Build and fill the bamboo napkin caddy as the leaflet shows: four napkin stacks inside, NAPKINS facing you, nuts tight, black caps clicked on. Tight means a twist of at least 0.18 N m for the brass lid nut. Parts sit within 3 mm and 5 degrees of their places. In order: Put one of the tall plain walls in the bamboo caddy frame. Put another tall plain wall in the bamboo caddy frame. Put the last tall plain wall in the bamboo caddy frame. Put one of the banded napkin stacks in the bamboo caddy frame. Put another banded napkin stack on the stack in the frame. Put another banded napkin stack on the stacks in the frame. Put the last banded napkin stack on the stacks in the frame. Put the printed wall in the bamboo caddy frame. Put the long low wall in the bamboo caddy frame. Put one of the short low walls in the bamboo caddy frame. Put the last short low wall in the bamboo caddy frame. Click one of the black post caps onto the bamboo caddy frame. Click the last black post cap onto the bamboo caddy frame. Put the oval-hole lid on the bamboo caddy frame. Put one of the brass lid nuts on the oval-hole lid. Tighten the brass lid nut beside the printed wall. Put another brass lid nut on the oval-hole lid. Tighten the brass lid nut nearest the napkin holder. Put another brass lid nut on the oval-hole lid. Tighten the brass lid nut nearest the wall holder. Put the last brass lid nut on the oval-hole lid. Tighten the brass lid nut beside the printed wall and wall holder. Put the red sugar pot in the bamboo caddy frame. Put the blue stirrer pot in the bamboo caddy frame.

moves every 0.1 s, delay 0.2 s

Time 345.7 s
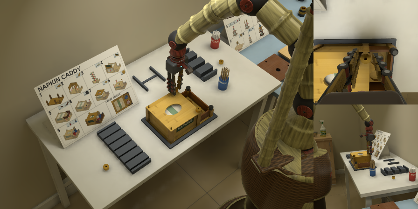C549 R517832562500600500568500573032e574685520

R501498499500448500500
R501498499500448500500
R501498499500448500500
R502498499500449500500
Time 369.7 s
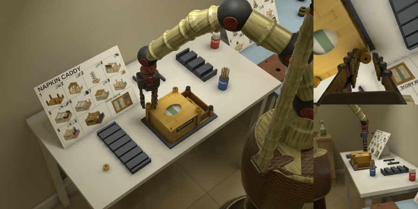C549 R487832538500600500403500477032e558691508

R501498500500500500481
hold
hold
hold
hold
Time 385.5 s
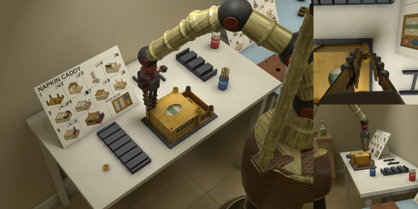C549 R487832538500600500442500582023e559691508

R501498499500552501500
R501498499499552501500
R501498499499552501500
R500498499500552501500
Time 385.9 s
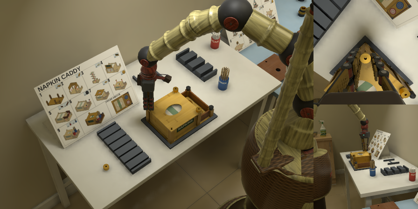C549 R487832538500600500516500599023e559691508

R500498499500553501500
R500498499499553501500
R500498500499552501500
R500498500500552501500
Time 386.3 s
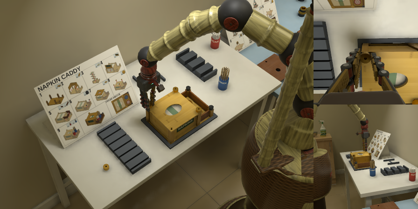C549 R487832537501600500581499558023e559692508

R500498500500552501500
R501498500500552501500
R501498500500552501500
R501498500500553501500
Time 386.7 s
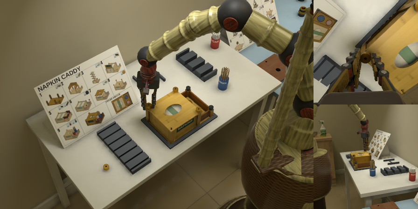C549 R487832537501600500599499485023e558692508

R502498499500549500500
R502498499500531500500
R502498499500512500500
hold
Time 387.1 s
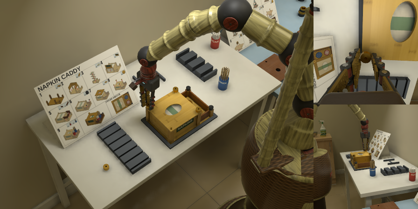C549 R486832538500600500565500424024e559692508

hold
R501498499500524500500
R501498499500547500500
R501498500500555501500
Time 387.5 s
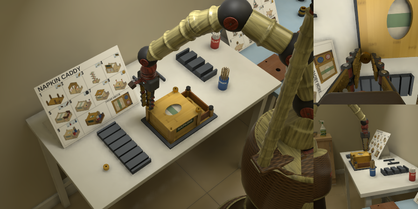C549 R487832538500600500558500419023e559692508

R502498500500552501500
R503498499500533500500
R503498499500513500500
R502498499500502500500
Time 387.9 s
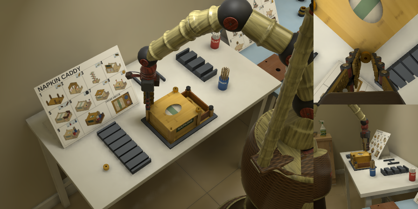C549 R486832538500600500487500401024e559691508

hold
R501498499500500500523
hold
hold
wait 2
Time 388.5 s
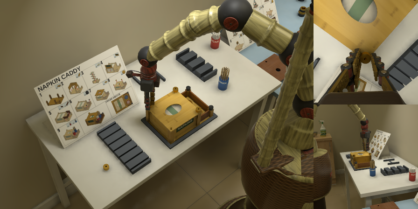C549 R487832538500600500482500402023e559691508

R502498500
hold
hold
Re492502504
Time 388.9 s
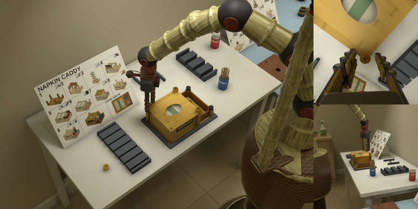C549 R487832538500600500482500402046e559692508

hold
R501496499
R500483497500499500500
R498469494500497500500
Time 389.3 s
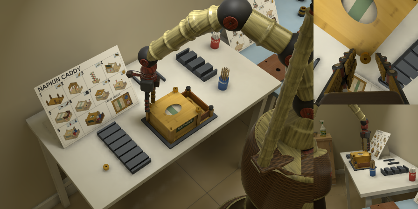C549 R487832538500600500482500402046e558691508

R493463487500486500500
R488469479500474500500
R482479471500465500500
R478490466500461499500
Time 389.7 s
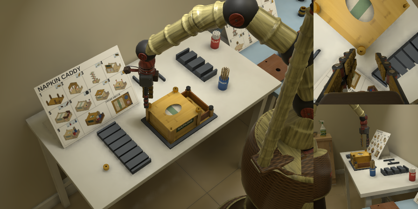C549 R484820534500600500497500400046e562686505

R477500464500459499500
R478505465500459500500
R479508465500459500500
R480509465500459501500
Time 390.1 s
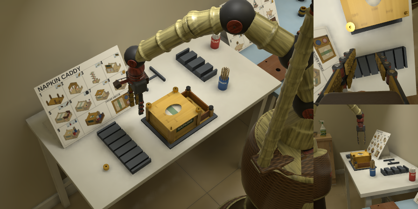C549 R474818519501600500553500415046e558686498

R480511466500459501500
R479512466500459500500
R479514466500459500500
R479515466499459500500
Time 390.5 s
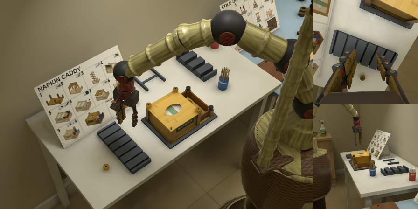C549 R465823504500600501592500462046e551692492

R480515467499459501500
R480516468500459501500
R481518468500459501500
R482521469500459501500
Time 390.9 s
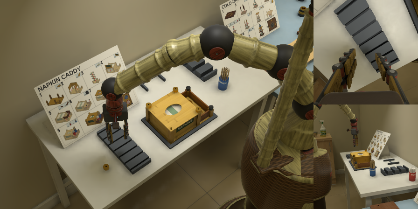C549 R455830490501600500597499523046e543700485

R483525472500459500500
R485527475500461500500
R489530481499469501500
R494529487499479501500
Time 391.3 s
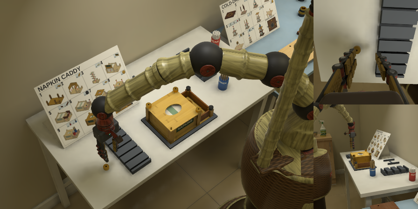C549 R447841477501600501566499575046e536711478

R498518495500489501500
hold
R502497500
hold
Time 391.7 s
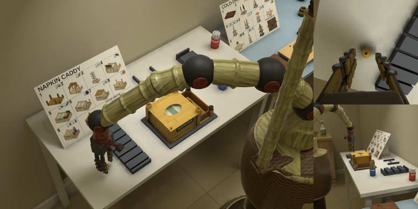C549 R444851473501600501543499590046e531721475

R501501500
R499511501
R499519502
R500515502
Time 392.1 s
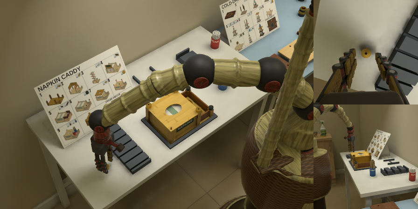C549 R444852473500600500543500590046e531721475

R501503501500501501500
hold
hold
hold
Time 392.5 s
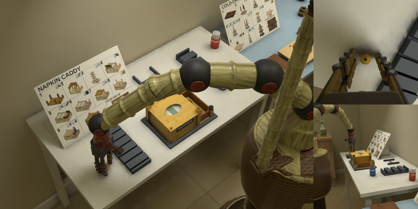C549 R443857473500600500544500590046e529726475

hold
R500499500
hold
R500498500
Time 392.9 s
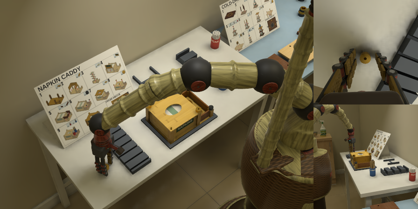C549 R443857473500600500544500590046e530725475

hold
hold
hold
R502498499500500500467
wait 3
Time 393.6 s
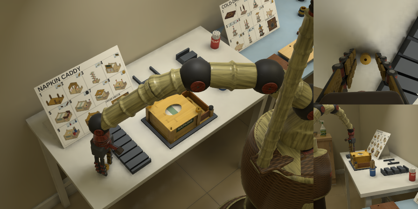C549 R443857474500600500544500590046e529726476

hold
hold
hold
hold
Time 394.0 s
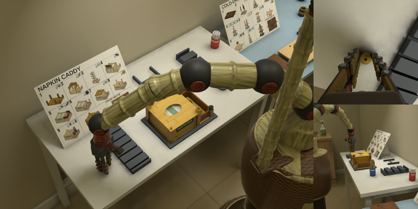C549 R443857473500600500544500590026e529726475

hold
hold
R503490501500497500500
R507477502500493500500
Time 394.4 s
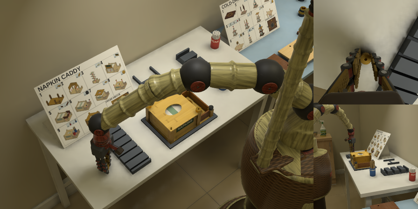C549 R443857473500600500544500590023e529726475

R514469506500484500500
R526471510500473500500
R533477514500465500500
R536481516501461499500
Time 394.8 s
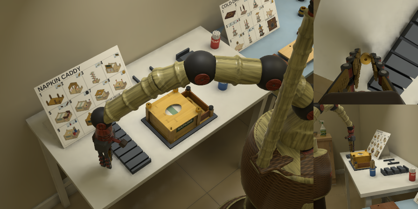C549 R447849476499600500528500596023e532719476

R537483517501460499500
R537484516501461499500
R537484516501461499500
R537483516501460499500
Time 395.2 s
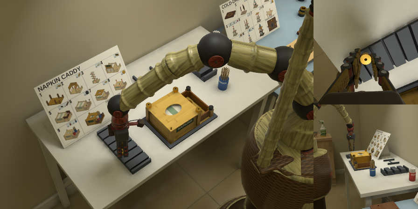C549 R462841483499600500470500596023e542704480

R537483517501460499500
R537483517501461499500
R537483517501461499500
R537483516501460499500
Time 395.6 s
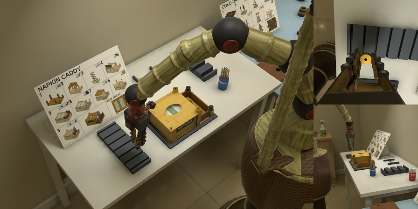C549 R478835490499600500422499563023e552692484

R538483516501460499500
R537483516501460499500
R537483517501462499500
R537484516501464498500
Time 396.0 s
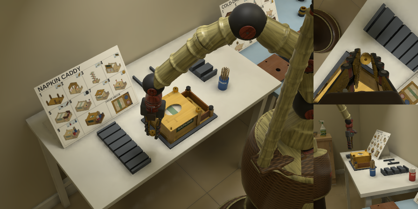C549 R493828498499600500400499508023e564683487

R535485515500472499500
R530486513500485499500
R521490509500494499500
R509494504
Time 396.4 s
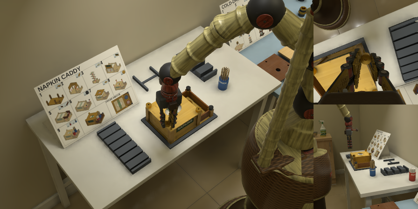C549 R508822505499600499407499462023e576675490

hold
hold
hold
R501506502
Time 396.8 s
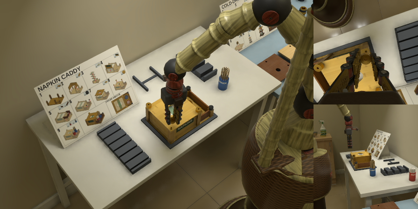C549 R512821507500600499408500460023e580673491

R500514504501500501500
R500517503
R500514500
R501510499
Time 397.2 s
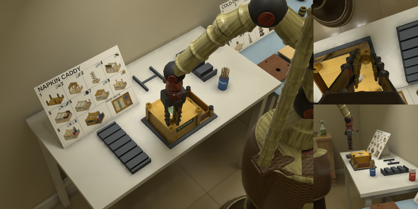C549 R511825508500600500408500460023e577674492

R502507499
R501505499
R501505500
R501503500
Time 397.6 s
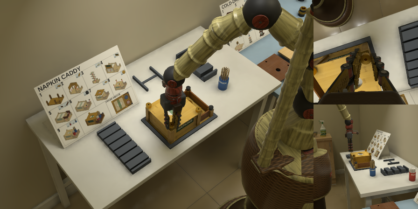C549 R511830508500600500408500460023e574677492

hold
hold
R501500500500508500500
R501502500500518500500
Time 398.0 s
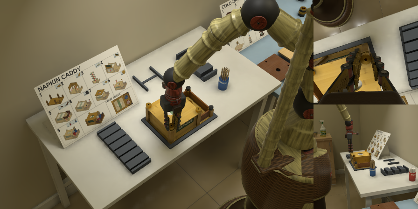C549 R511831508500600500408500460023e573678493

R501502500500532500500
R501500499500544501500
R501500499500551501500
R501500499500552501500
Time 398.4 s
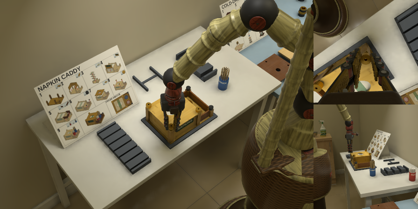C549 R511832508500600500400500494023e572679493

R501500499500552500500
R501500500500552500500
R501500500500552501500
R500500500499552501500
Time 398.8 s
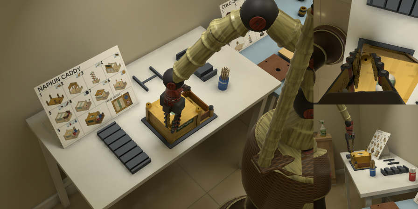C549 R511832508500600500424500565023e572679493

R500500500499551501500
R500500500500551501500
R500500500500552501500
R500500500500552501500
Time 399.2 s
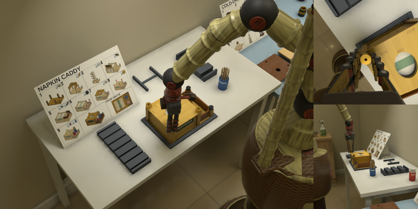C549 R511832508500600500491500600023e572679493

R500500500500552501500
R500499500500552501500
R500499500500552501500
R500499500500552501500
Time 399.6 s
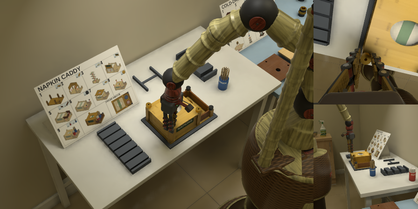C549 R511832508501600500563499578023e572679493

R500499500500552501500
R501499500500552502500
R501499500500552502500
R501499500500552501500
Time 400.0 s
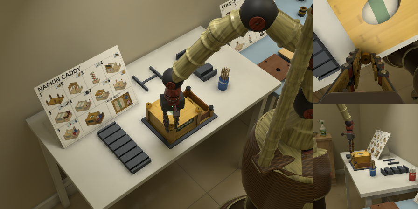C549 R511832508501600500599499512023e572679493

R501499500500552501500
R501499500500552501500
R501499500500552501500
R501499500500552501500
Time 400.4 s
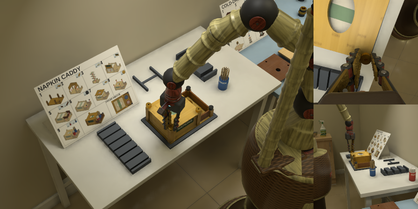C549 R511832508501600500579500439023e572679493

R501499500500552501500
R501499500500548501500
R501499500500530501500
R501499500500511501500
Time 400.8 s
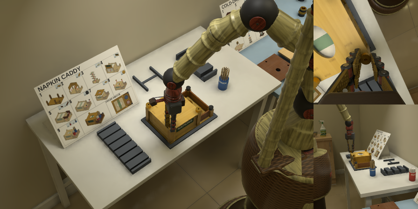C549 R511832508501600500515500401023e572679493

hold
hold
R501499500500496500510
R501499501500490500509
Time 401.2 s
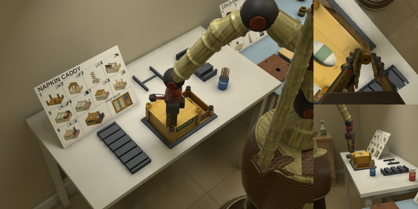C549 R511832508500600500498500400023e572679493

R501499501501472501500
R501499501501455501500
R501499500500447500500
R501498499500446499500
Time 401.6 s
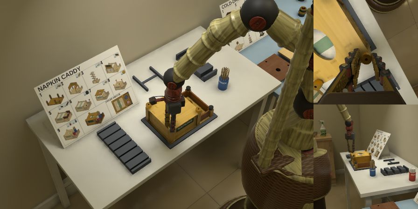C549 R511833508500600500527500404030e572679493

R501498499501446500500
R501498499501445500500
R501498499500445500500
R501498499500446500500
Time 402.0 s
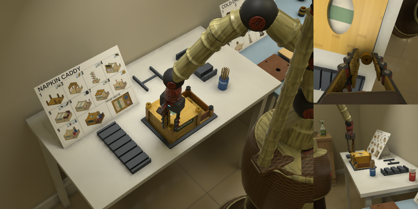C549 R511833508500600500588500453032e572679493

R501498500500446500500
R501498499501446500500
R501498499501446500500
R501498499501446500500
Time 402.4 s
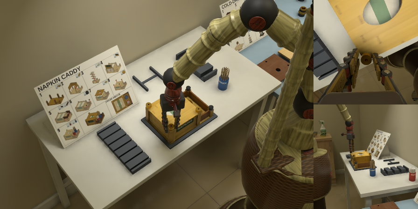C549 R511832508500600500595500532032e572679493

R501498499500446500500
R502498499500445499500
R502498499501445500500
R501498499501446500500
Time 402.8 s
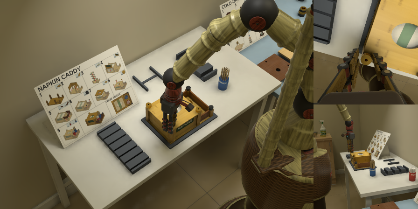C549 R511832508500600500542500591032e572679493

R502498498501446500500
R502498499500446500500
R502498499500446500500
R502498500501446500500
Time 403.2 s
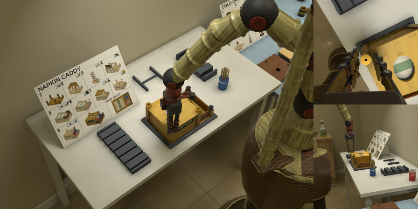C549 R511832507500600500462500593032e572679493

R502498499501446500500
R502498499500446500500
R502498500500445500500
R502499500501445500500
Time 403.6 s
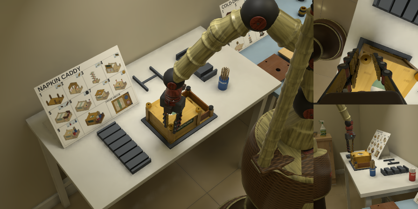C549 R511832507500600500407500536032e573679493

R501498500501446500500
R501498500501450500500
R501498500500468500500
hold
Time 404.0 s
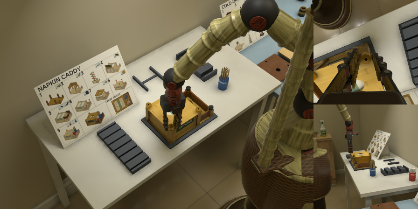C549 R511832508500600500409500458032e573679493

hold
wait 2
R502498499
R503498499
hold
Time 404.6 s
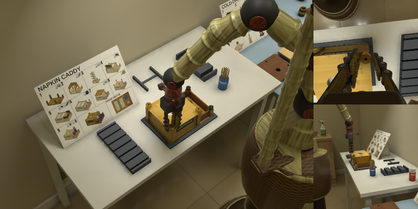C549 R511832508500600500419500441032e573679493

hold
hold
R501498500500500500481
hold
hold
